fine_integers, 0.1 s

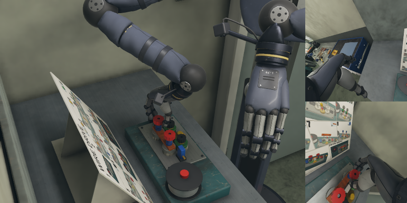R 253 -323 1005, 0 0 -100, -53 -85 0, 36, tips 15 21 124, 24 72 125, 6 72 125, -10 39 64, -21 39 58. L 503 -77 1239, 0 0 -100, -100 0 0, 96, tips 15 12 123, 21 -106 124, 4 -106 125, -13 -107 122, -28 -104 102. Camera 1074 -126 1739, -76 -20 -62, -26 97 0
25252,-32317,100479,-30177,8566,27,3640,1530,2066,12449,2418,7188,12515,625,7224,12524,-984,3946,6352,-2120,3915,5822,50320,-7750,123864,22215,-22211,-10,9600,1505,1196,12310,2112,-10564,12424,398,-10617,12530,-1256,-10692,12153,-2816,-10436,10223

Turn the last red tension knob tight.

25262,-32334,100564,-31361,875,46,2796,1530,2566,12449,2418,6787,12515,625,6724,12524,-984,4063,6616,-2077,3883,5934,50287,-7797,123877,22214,-22214,-4,9600,1503,1195,12310,2112,-10563,12425,398,-10616,12531,-1257,-10692,12153,-2817,-10435,10223
